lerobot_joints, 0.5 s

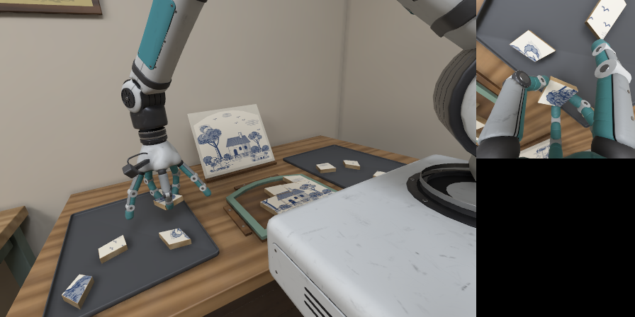R joints -32 34 101 -1 46 35, 523 283 73, 0 -1 -100, 100 -5 0, 47, tips 0 -30 147, 89 -29 145, 19 26 147, -18 26 146, -95 -31 143. Torso joints 692. Base. Camera -8 317 341, 86 -38 -34, -43 -90 -9
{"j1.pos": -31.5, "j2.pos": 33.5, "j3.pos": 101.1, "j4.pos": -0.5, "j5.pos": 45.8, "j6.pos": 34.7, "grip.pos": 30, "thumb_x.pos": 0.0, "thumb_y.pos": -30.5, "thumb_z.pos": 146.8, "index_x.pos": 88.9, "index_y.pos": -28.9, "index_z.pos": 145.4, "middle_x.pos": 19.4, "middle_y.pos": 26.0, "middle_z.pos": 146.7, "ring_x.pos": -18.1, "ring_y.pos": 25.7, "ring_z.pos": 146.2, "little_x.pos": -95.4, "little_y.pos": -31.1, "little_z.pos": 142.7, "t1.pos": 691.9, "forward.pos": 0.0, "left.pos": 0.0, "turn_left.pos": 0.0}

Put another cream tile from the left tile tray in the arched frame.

{"j1.pos": -25.9, "j2.pos": 29.2, "j3.pos": 108.7, "j4.pos": -3.8, "j5.pos": 45.3, "j6.pos": 9.9, "grip.pos": 20, "thumb_x.pos": 0.0, "thumb_y.pos": -24.8, "thumb_z.pos": 144.3, "index_x.pos": 88.5, "index_y.pos": -28.9, "index_z.pos": 145.5, "middle_x.pos": 16.0, "middle_y.pos": 19.3, "middle_z.pos": 144.0, "ring_x.pos": -16.4, "ring_y.pos": 22.6, "ring_z.pos": 144.5, "little_x.pos": -95.8, "little_y.pos": -31.3, "little_z.pos": 142.5, "t1.pos": 691.9, "forward.pos": -0.1, "left.pos": -0.2, "turn_left.pos": 0.0}
